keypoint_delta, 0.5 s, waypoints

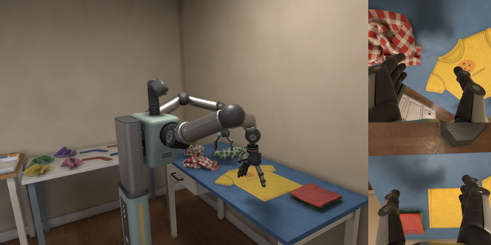R 329 562 1174, 0 100 0, -51 0 86, 126, tips 0 -75 145, 23 74 147, 0 74 147, -23 74 147. L 265 558 1698, 0 100 0, 93 0 -37, 103, tips 0 62 146, 23 -58 147, 0 -58 147, -23 -58 147. Base. Camera 1559, -1 21 98, 100 5 0

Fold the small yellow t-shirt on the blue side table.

R500500500500500500500501500 L512512549481500542520500457t500486499i500514500m500514500r500514500
